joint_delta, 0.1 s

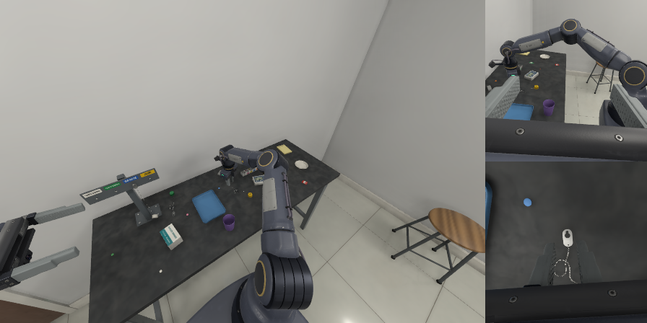R joints 37 64 34 54 126 -69 -19, 595 -424 48, 0 0 -100, 33 -94 0, 25. L joints 13 12 4 100 57 93 68, 392 109 453, -12 -98 -15, -99 11 5, 110. Torso joints 537. Base. Camera 38 -55 780, 58 -49 -65, -64 -77 0

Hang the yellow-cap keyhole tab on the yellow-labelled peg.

R503506498501497509501500 L500500500499500500500500 B500500500
